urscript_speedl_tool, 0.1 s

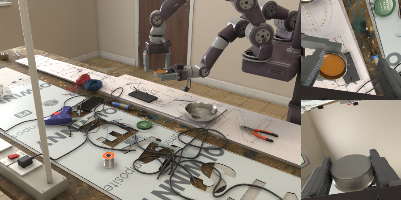R 50 559 1491, -94 0 -34, 34 0 -94, 63. L 31 506 1448, 0 100 0, -94 0 -34, 90. Camera 743, 0 42 91, 100 0 0

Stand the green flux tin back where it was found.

speedl(in_tool([0.000, 0.000, 0.000, 0.00, 0.00, 0.00]), a=5) # right
rq_move(110) # right
speedl(in_tool([-0.097, -0.087, 0.043, 0.00, 0.00, 0.00]), a=5) # left
rq_move(12) # left
